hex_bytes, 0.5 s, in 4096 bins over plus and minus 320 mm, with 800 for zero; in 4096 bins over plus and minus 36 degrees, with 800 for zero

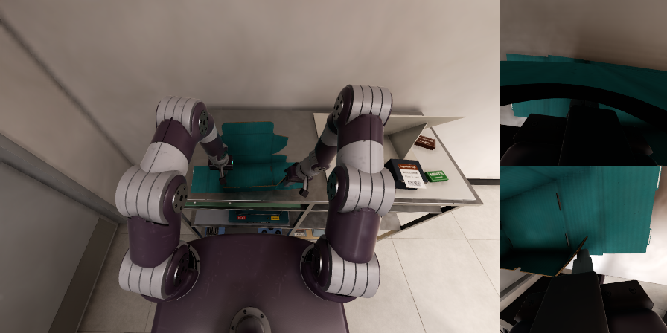R 156 744 399, -34 93 11, 94 33 9, 0. L -119 756 469, 0 98 22, 100 1 -1, 6. Base. Head 0 57. Camera 787, 0 84 55, 100 0 0

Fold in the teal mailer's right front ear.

86B69E8857656558A0FF1803801802800800800FF5800800800800800
